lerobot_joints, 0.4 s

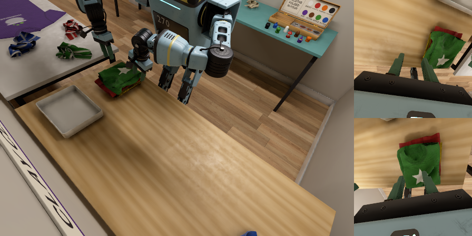R joints 117 39 -105 110 -80 68 -113, 439 -121 231, 0 21 -98, 1 -98 -21, 44. L joints 104 38 -89 111 92 -78 73, 429 105 233, -1 -22 -98, 1 -98 22, 44. Torso joints 483. Base. Camera 899 696 844, -52 -36 -78, -66 74 10
{"right_j1.pos": 116.5, "right_j2.pos": 38.6, "right_j3.pos": -105.5, "right_j4.pos": 109.8, "right_j5.pos": -80.1, "right_j6.pos": 68.0, "right_j7.pos": -112.6, "right_grip.pos": 40, "left_j1.pos": 103.6, "left_j2.pos": 38.4, "left_j3.pos": -89.2, "left_j4.pos": 111.2, "left_j5.pos": 92.5, "left_j6.pos": -78.3, "left_j7.pos": 72.9, "left_grip.pos": 40, "t1.pos": 483.4, "forward.pos": 0.0, "left.pos": 0.0, "turn_left.pos": 0.0}

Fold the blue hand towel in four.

{"right_j1.pos": 116.5, "right_j2.pos": 38.5, "right_j3.pos": -105.5, "right_j4.pos": 109.7, "right_j5.pos": -80.0, "right_j6.pos": 68.0, "right_j7.pos": -112.6, "right_grip.pos": 40, "left_j1.pos": 103.6, "left_j2.pos": 38.3, "left_j3.pos": -89.2, "left_j4.pos": 111.1, "left_j5.pos": 92.5, "left_j6.pos": -78.3, "left_j7.pos": 72.8, "left_grip.pos": 40, "t1.pos": 483.4, "forward.pos": 13.0, "left.pos": 52.4, "turn_left.pos": 1.4}
